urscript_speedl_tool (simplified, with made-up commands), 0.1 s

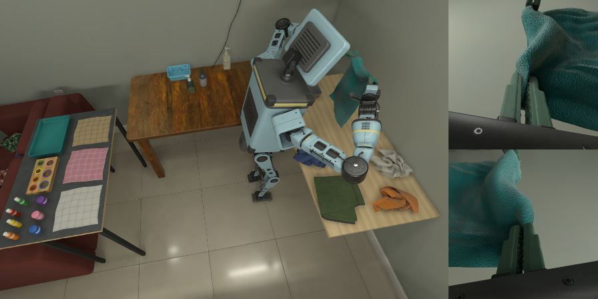R 710 826 950, 33 -9 94, -19 -98 -3, 4. L 684 827 1142, 59 -9 -80, 18 98 3, 7. Base. Camera 2207, -3 83 55, 100 4 0

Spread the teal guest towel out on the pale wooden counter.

right: speedl(in_tool([0.000, 0.000, 0.000, 0.00, 0.00, 0.00]), a=5)
right: rq_move(255)
left: speedl(in_tool([0.000, 0.000, 0.000, 0.00, 0.00, 0.00]), a=5)
left: rq_move(239)
set_base([0.000, 0.000, 0.00])
